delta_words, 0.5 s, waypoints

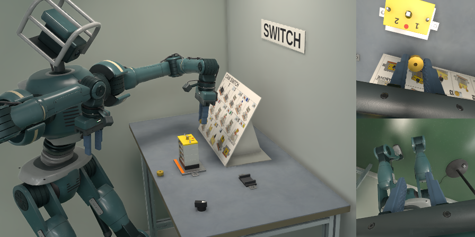R -309 563 1289, -14 99 9, -57 -1 -82, 33. L 54 612 1614, -15 99 -4, -26 0 97, 24. Base. Camera 1586, -2 35 94, 100 7 0

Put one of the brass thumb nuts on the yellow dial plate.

R right 0 L left 72 down 12 near 10 cw 1 close 24 B500500500
